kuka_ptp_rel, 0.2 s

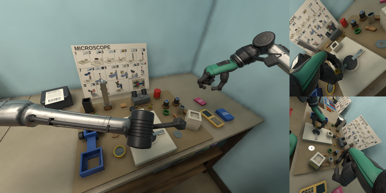R joints 67 75 -33 86 110 -90 -52, 503 -404 182, 0 0 -100, 46 89 0, 10, tips 18 30 106, 18 65 108, 6 44 74, -10 40 66, -21 39 59. L joints 106 14 -100 118 53 -88 104, 419 -79 57, 0 0 -100, -100 6 0, 23, tips 15 -28 124, 24 -65 125, 6 -65 125, -10 -40 66, -21 -39 60. Torso joints 182. Base. Head -14 26. Camera 183 -24 440, 76 -22 -61, -24 -97 5

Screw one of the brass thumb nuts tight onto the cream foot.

R: PTP_REL {A1 -0.14, A2 0.08, A3 0.02, A4 -0.33, A5 0.16, A6 0.00, A7 -0.38}
R: GRIP(9.7)
L: PTP_REL {A1 0.68, A2 0.68, A3 -0.60, A4 0.98, A5 0.26, A6 0.28, A7 0.46}
